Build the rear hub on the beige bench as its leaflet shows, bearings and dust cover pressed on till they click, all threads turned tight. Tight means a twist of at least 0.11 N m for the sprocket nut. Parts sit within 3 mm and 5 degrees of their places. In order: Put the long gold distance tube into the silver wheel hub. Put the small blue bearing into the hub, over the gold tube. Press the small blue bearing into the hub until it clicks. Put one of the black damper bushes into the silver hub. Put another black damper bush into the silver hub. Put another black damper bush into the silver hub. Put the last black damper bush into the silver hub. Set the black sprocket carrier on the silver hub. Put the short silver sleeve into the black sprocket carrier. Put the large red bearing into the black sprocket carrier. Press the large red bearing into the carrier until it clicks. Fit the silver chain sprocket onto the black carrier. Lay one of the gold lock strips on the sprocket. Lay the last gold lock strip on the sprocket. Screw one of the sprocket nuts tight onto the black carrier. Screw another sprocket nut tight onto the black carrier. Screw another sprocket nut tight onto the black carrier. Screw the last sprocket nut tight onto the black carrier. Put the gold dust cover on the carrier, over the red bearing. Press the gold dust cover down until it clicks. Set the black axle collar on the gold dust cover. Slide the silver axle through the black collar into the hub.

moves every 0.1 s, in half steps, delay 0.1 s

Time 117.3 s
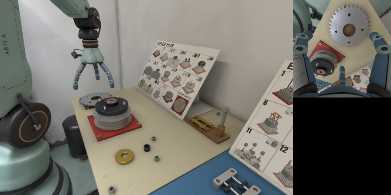C525 R443560415500600499578500563142t500412643i574543644m426543644e432463337

R477554533503512500500
R488544516502506501500
R496530507
R499516502
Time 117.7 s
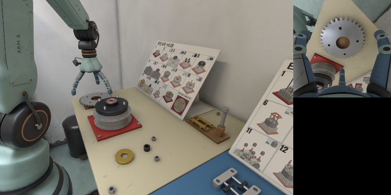C525 R439570420500600500581500559142t500410642i577545642m423545642e433464345

hold
hold
R500500500
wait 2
R503512500
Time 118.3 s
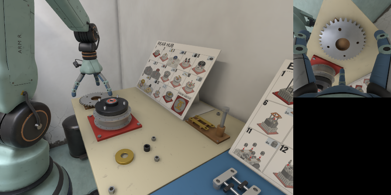C525 R439570420500600500581500559142t500410642i577545642m423545642e433464345

R507526501500502500500
R504540501
R502548501
R500538500
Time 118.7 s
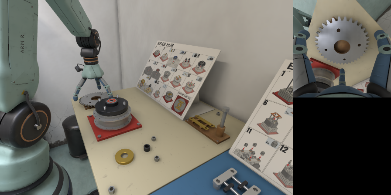C525 R440579420500600500582500558142t500410642i577545642m423545642e434465351

R500524500
hold
hold
R500500500
